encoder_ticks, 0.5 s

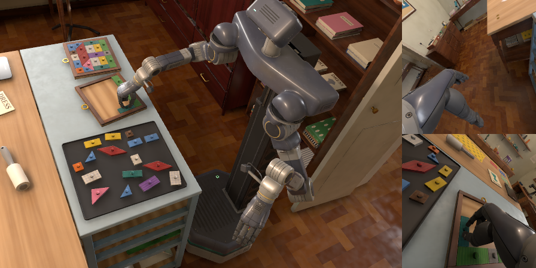R joints 95 51 -97 108 36 -62 26, 441 -366 38, 0 0 -100, 99 -17 0, 4, tips 15 34 125, 15 62 126, 7 44 68, -10 42 60, -21 41 55. L joints 107 38 -61 132 39 -104 16, 309 420 170, 0 0 -100, -87 -50 0, 96, tips 15 12 123, 21 -106 124, 4 -106 125, -13 -107 122, -28 -104 102. Torso joints 617. Base. Camera 848 786 1296, -39 -52 -75, -88 46 14
3131,2631,948,3277,2456,1342,2341,4,15,34,125,15,62,126,7,44,68,-10,42,60,-21,41,55,3260,2479,1355,3552,2495,865,2235,96,15,12,123,21,-106,124,4,-106,125,-13,-107,122,-28,-104,102,617,0,0,2048

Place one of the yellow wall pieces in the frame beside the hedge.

3085,2668,988,3291,2496,1309,2351,11,15,29,125,14,66,125,7,43,72,-10,42,62,-21,41,57,3259,2480,1355,3552,2494,865,2236,96,15,12,123,21,-106,124,4,-106,125,-13,-107,122,-28,-104,102,616,0,0,2048
